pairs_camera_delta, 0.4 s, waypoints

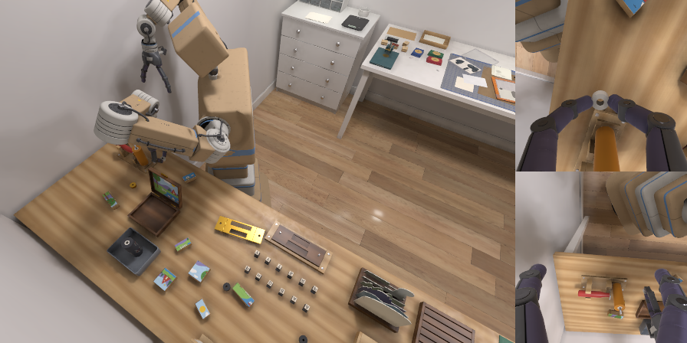R -453 -388 1123, -12 71 69, 88 40 -26, 126, tips 0 -74 146, 0 74 147. L -415 -60 1096, -3 58 81, -20 79 -58, 16, tips 0 15 145, 0 -17 146. Base. Camera 945, 3 -58 -81

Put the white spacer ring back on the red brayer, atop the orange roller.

R: position x=+0 y=+0 z=+0 | L: position x=-97 y=-86 z=-95 rotation rx=+0.6 ry=-15.2 rz=-21.5 grip=-15 thumb thumb_x=+0 thumb_y=-9 thumb_z=-4 index index_x=+0 index_y=+15 index_z=-6 | base forward=+0 left=+0 turn_left=+0.0
